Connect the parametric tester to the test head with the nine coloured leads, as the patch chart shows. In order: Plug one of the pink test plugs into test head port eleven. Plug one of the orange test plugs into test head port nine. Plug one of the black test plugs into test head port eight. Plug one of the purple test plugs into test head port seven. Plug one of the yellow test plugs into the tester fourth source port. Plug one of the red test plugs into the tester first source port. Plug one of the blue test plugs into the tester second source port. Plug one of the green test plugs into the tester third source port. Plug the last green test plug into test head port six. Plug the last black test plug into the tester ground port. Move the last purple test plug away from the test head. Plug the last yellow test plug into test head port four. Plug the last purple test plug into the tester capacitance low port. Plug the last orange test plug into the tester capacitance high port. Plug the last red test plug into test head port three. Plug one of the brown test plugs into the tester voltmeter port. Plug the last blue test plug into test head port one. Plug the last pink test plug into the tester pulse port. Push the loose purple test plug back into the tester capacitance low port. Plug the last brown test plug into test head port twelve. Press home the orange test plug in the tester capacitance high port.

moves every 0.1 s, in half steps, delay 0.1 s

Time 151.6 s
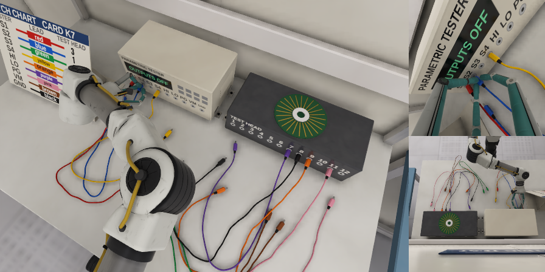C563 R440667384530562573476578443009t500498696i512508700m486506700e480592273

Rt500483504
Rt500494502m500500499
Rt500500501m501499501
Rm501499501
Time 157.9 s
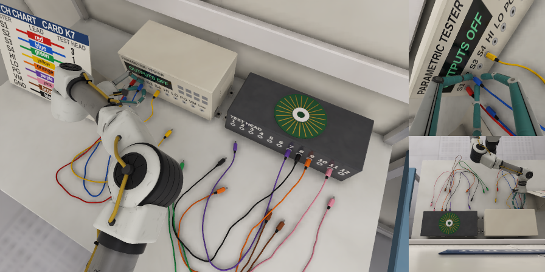C563 R440667384538562569470579446023t500483700i515509699m484509699e474593275

R491502494505500497500m501500500
R490504490507498495500
R490504490509500496500
R490504490510500494500m500500501
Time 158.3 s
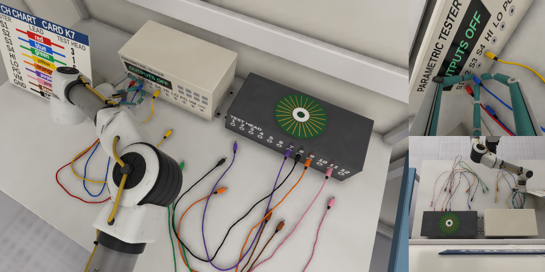C563 R439667383539559571472581448022t500483700i515509699m485509699e474593275

R490504490510500494500
R490504490510500494500
R491504488509500496500
R491504488509500496500m499501500
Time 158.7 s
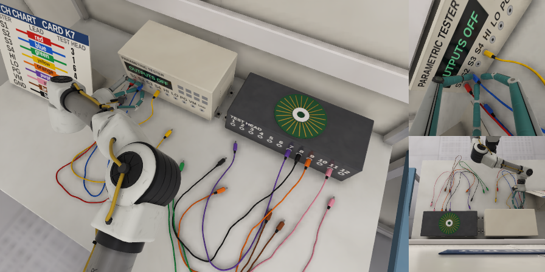C563 R438668381540554574474584453022t500483700i515509699m486508700e473593276

R490504490507500495500
hold
R495500497503500497500t500503500i498499500m503499500
R497500497t500505500i496498500m505497500
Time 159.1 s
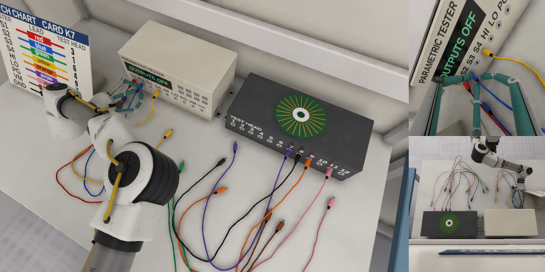C563 R437668380541551576476586456022t500483700i515509699m485508700e472593276

R497502497t500505500i496498500
R498502498t500505500i496498500m505497500
R498502498t500501500i496498500m505497500
Rt500499500i496497500m505497500
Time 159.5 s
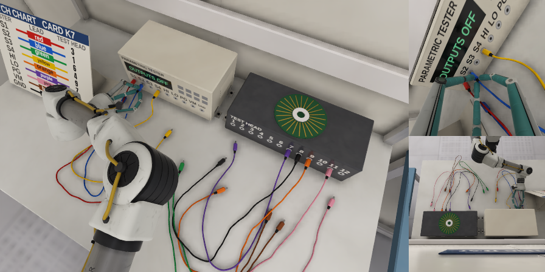C563 R437669380541550576476587456010t500488700i510506699m491505700e472594276

Ri496497500m501500499
Rt500503499i499499499m503499498
Rt500508497i494497497m509496496
Rt500507498m508496498
Ri495498498m507497498
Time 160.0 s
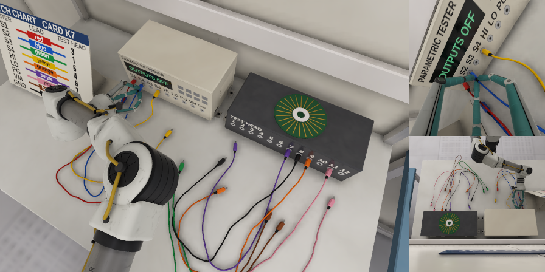C563 R437669380541550576476587456007t500488699i508504699m492504699e472594276

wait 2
R498494500t500506498i494497498m508496497
R496490499e498492500
R496486499
R498484502m509495497
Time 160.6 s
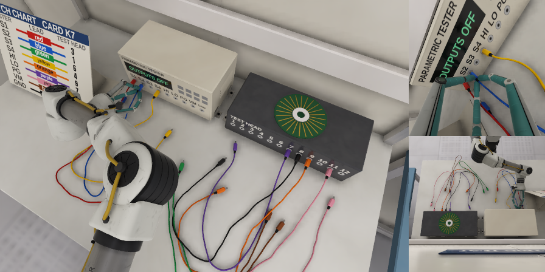C563 R437668380541550576476587456007t500489699i508505699m493504700e472593276

R499486504t500505499
R501490504i493496497
R505494507t500505499i492495497m509494496
R506494508t500505498i491495497m510493496
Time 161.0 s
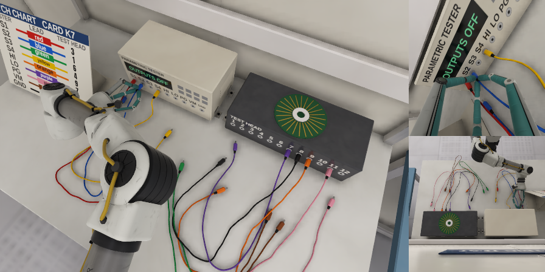C563 R437667380541550576476587456006t500491699i509505699m493505700e472592276

hold
R505496507
hold
hold
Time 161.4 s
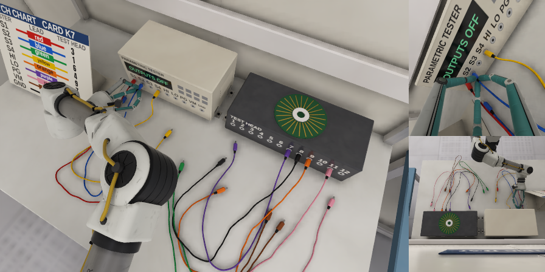C563 R437667380541550576476586456006t500492698i509506699m493506700e472592276

R504496509t500506498i489492495m513491494
R506496512i488492495m513490494
R508496512
R508496512t500506498m513490494
hold
R508496512
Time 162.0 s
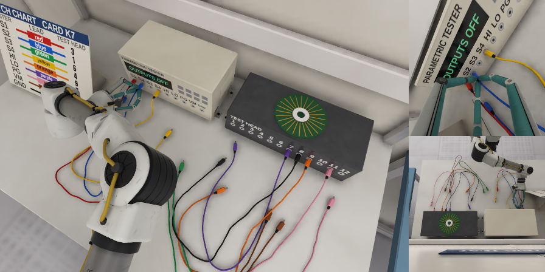C563 R437666381541551576476586455006t500493698i509507699m493507700e472592276

hold
hold
R509494512
R511492515
hold
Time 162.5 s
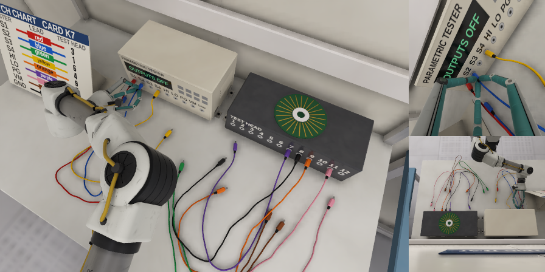C563 R437666381541551576476586455006t500494697i509508699m493507700e472592276

R511492517
R509494514
hold
hold
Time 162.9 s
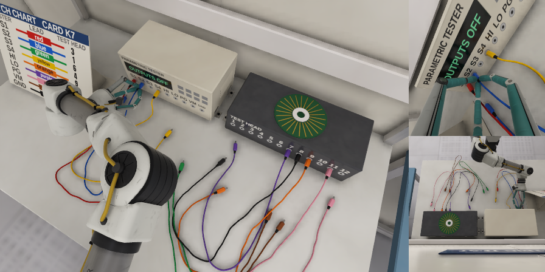C563 R438666382541551576476586455006t500494697i509508699m493508700e472592276

hold
R506496508t500503499i489491496m512490495
R505496505t500497501i496494498m504494497
R502498502t500491502i503499500m496499499
R500498500t500490502i506500500m493501499
R495494495t500492501i507501500m492501500
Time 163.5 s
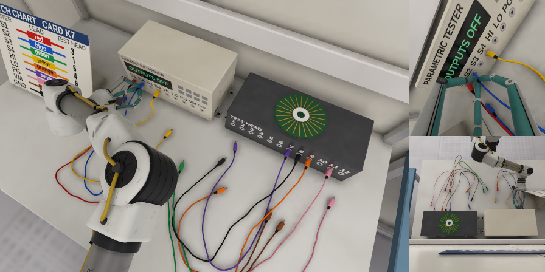C563 R438666382541551576476586455009t500491698i509507699m492508699e472592276

R491490488i504501501
R486476480t500494500i506503500m494503500
R486464472t500493500i506504500m494503500
R490456455500498500500t500494500
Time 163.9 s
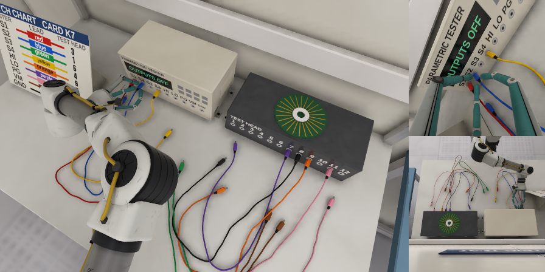C563 R437665381541550576476587456024t500482699i516509700m484509699e472591276

R499458434498494502500
R521468410496488501500e571452457
R544480391491484502500e600454439
R560490380491480502500e614454424
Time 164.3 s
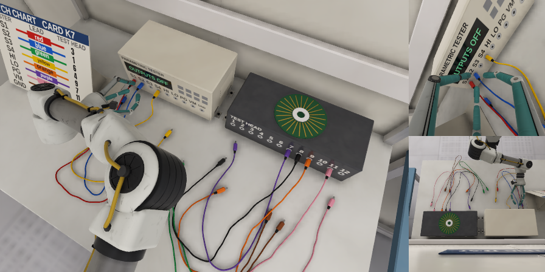C563 R437659372539551577477586455035t500476699i521512699m479512699e478585272

R567494376489478502500e621462413
R568496374489478502500
R568496374489478502500e618472390
R568498374489478502500e614476378
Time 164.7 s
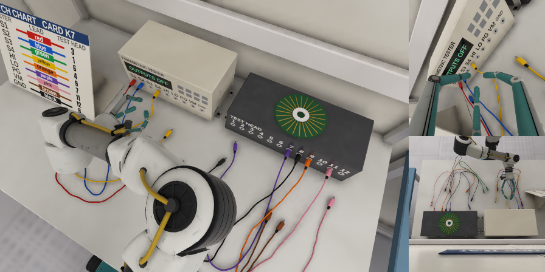C563 R447658352529555578482584448035t500476699i521512699m479512699e497578258

R568498374489478502500e608484369
R567496376489478502500e605488354
R567496376489478502500e601494338
R567496376489478502500e592500324
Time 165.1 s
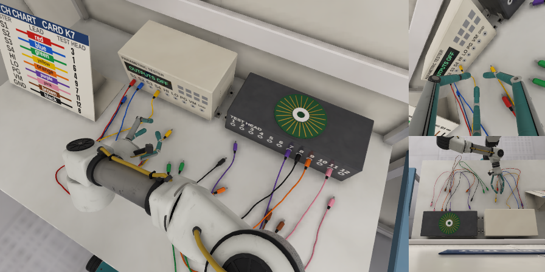C563 R458658332519559578488581442035t500476699i521512699m479512699e515574238

R567498376489478502500e583514310
R567496376489478504500e571524291
R562500381491478504500e558540283
R547518402491478504500e544570317
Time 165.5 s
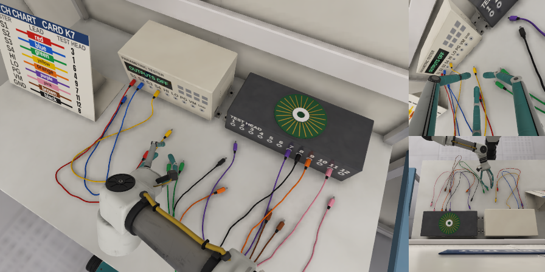C563 R469658312508564577495577436035t500476699i521512699m479512699e529575209

R528538433493482503500e531576374
R507550471496488501500
R492548500
R486532509498496500500
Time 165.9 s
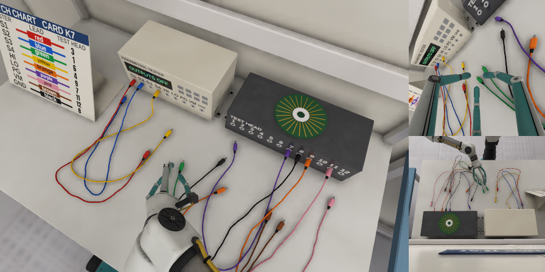C563 R475663299499567575501575433035t500476699i521512699m479512699e535585186

hold
hold
hold
hold
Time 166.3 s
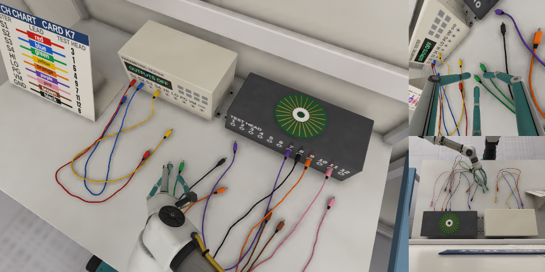C563 R474667300498567574502574433035t500476699i521512699m479512699e535586189

R491506512t500502500i498499500m502499500
R482514525498500500500t500505500i496498500m504498500
R475524535
R475528539t500501500i498499500
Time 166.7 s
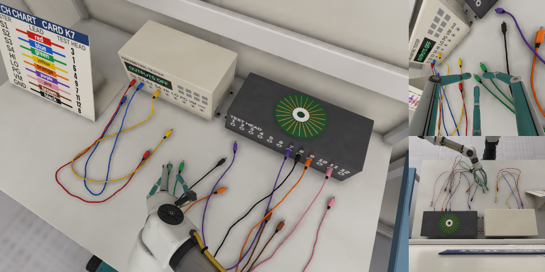C563 R473668301498567574502574433031t500478699i519511699m480511699e535586192

R479530528t500505498i493496498m507496498
R486530517t500501500i499499500m502499500e497512538
R492530508t500505499i494497498m506497498
R495526503t500498501i503501501m497502501
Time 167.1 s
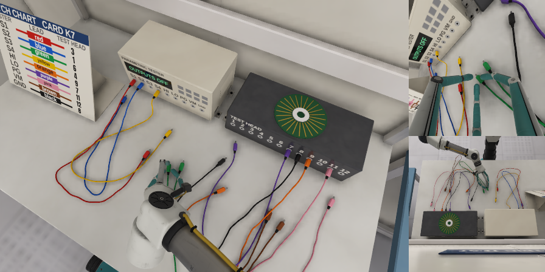C563 R470673307498568573502573432019t500483698i514508698m486508698e534587202

R496520499498500500500
Rt500500501i501500502m499501502
Rt500504501i497499501m503498501
R496504499t500504500i496499500
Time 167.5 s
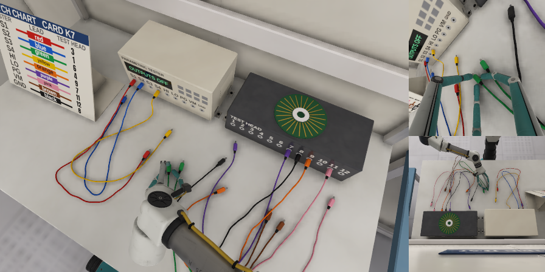C563 R470677307498568573502573432023t500482699i516508699m485508699e534589204

Rt500505500i495498500m505498500
R498504500t500506500i495498500m505498500
Ri500502500m501501500
Rt500502499i496500499m504500499
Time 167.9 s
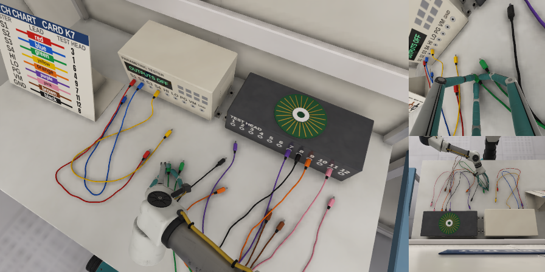C563 R470677307498568573502573432011t500489700i512505700m488504700e534589205

Rt500505497i491497496m510497496
Rt500507496i489496496m512496495
Rm511496496
Rt500505498
hold
Rt500504499
R496486499
R496464499
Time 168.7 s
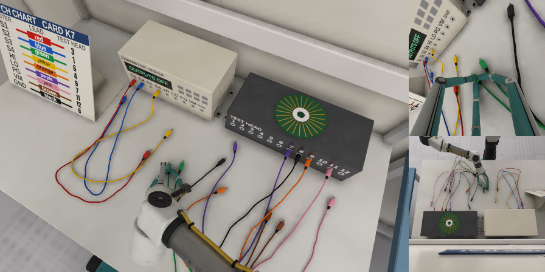C563 R470678307498568573502573432009t500491698i511504699m489503699e534589204

R496432499e497466470
R495398497i489496496m511496496e494446455
R489376504502502500500e486434462
R480366516502506500500e479428483
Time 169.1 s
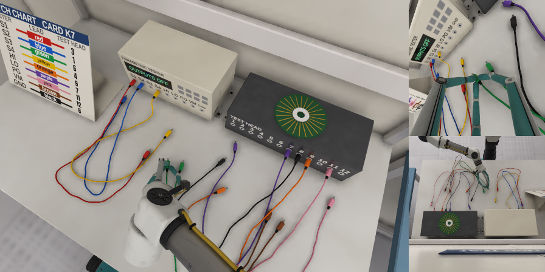C563 R470667307498568573502573432008t500492698i511504699m489504699e533585201

R466384541502512500500e465426535
R444416573502520498500t500503499e448426601
R428450600504526499500i489497496m512497496e426438653
R416476616507530497500e407452680
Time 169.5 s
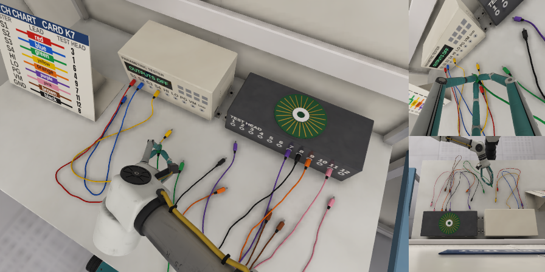C563 R465650314504568574497574432008t500492698i511504699m489504699e528572206

R412488623507532497500e395468679
R410496623509534498500t500502500e386488673
R410496623508534500500i488497496e375498658
R411498621508534500500e368506644
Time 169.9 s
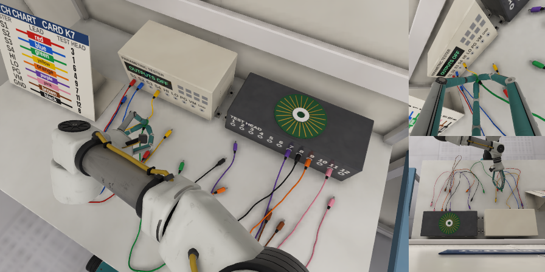C563 R453648334518565573486576436008t500492698i511504699m490504699e511565235

R415506620508532500500e367522632
R422522617507530497500e370538620
R438552601506524499500e391554600
R462582575504516499500
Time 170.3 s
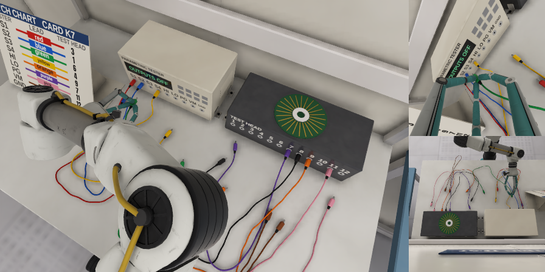C563 R440650354532563571475578442008t500492698i511504699m490504699e490567258

R485594548
R498588526
R501562515
R499536506
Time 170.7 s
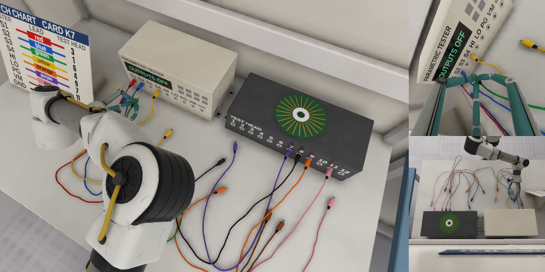C563 R438664362535562570472578445008t500492698i511504699m490504699e480577268

R498514502
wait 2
Ri487497496
R500498502t500503499i485496495m514495495
R505496513500502500500t500506498i483495493m516494493
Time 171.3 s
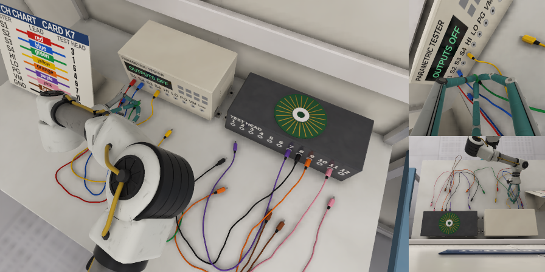C563 R438667363535562570472579445008t500492698i511504699m490504699e479580270

R512494527500504500500i482494493m517493493
R522494546500506498500e490510508
R528494558
R528496556
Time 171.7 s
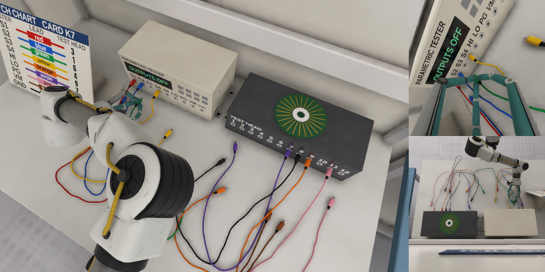C563 R440667367536562570471579445007t500492698i510504698m490503699e479581270

R522496546502502500500
R517498535i482495493m518494493
R513498525
R508498518
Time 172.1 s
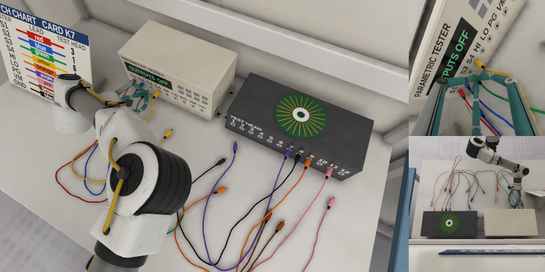C563 R445666375538561569471579446007t500492698i510504698m490503699e478583271

R505500513t500504499
R506500510
R506500510m517495494
R506500510
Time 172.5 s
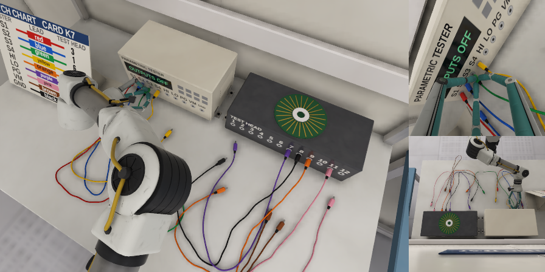C563 R446666377538561570470579446007t500493698i510504698m490504698e478584272

hold
Rt500508497i485492494m516492494
hold
hold
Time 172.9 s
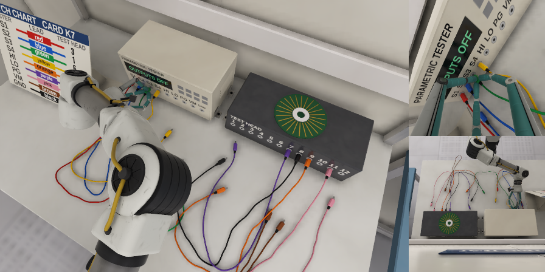C563 R446666378537561570471579446006t500494698i510505698m490505699e478585272

hold
R505498505t500511496i478488491m523488491
R506498508t500512495i476487490m524488490
R508498510t500512495m525487489
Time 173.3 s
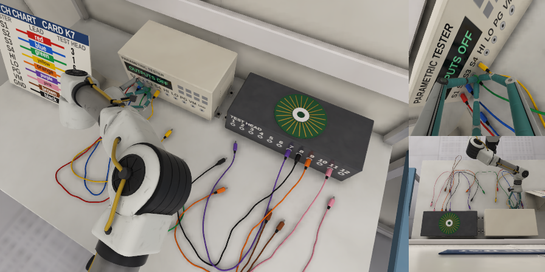C563 R446667378537561570471579446005t500496697i510505699m490504699e478585272

R508500510i476488489
R509500512
R509500512
R511498513
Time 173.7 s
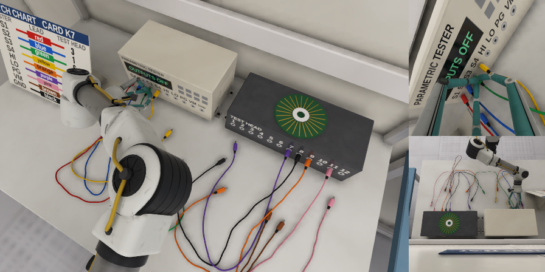C563 R447666379537561570471579446002t500499695i510504699m490504699e478585272

R511500513
R509500512
Rt500505499i475488489m526487489
hold
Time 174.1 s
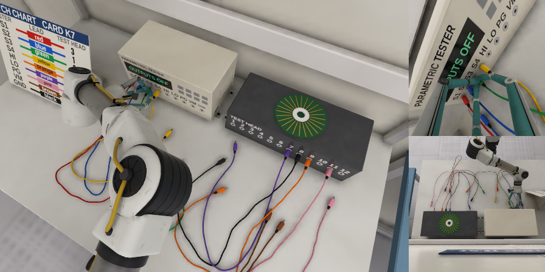C563 R447666380537561570471579446003t500501694i510504698m490504699e479585272

hold
R507504506t500502499i487494495m513494495
R504504501t500500499i499500500m500500501
R502506498t500499500i501500500m499500500
R501506496t500498500i501501500m499501500
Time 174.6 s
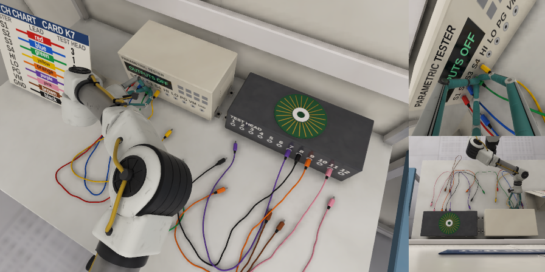C563 R447666380537561570471579446003t500501694i510504699m489504699e479585272

R497504493t500497501i502501500m499501499
Rt500497501i503502500m499502500
Rt500496501i503502500m498503500
Rt500496500i503502500m498503500
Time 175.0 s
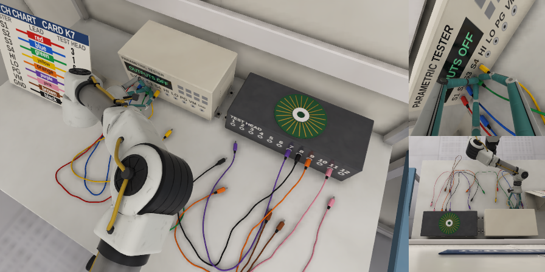C563 R448667380538561570470579447007t500498694i512505699m486505699e479585272

Ri503502500m498503499
Ri503503501
Rt500501500m500502500
Ri504503501
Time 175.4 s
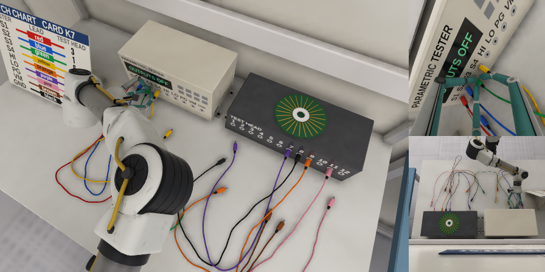C563 R448667379538561570470579446012t500494694i513505698m485507698e479585272

Rm500500501
R497500497500500498500
R495502495503500497500
R494504492507500495500i504503501m501499500
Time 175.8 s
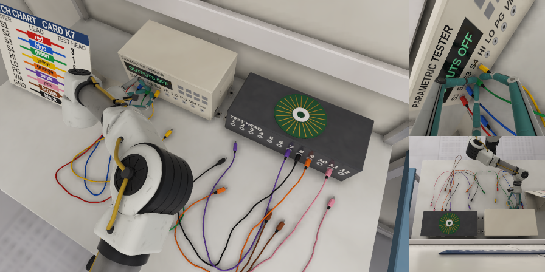C563 R448667379538561570471579447012t500495694i514506698m485508699e479585272

R492504490507500495500t500501500
R491504488509500496500
R491504488509500496500i503502502
R491506488509500496500e487498505
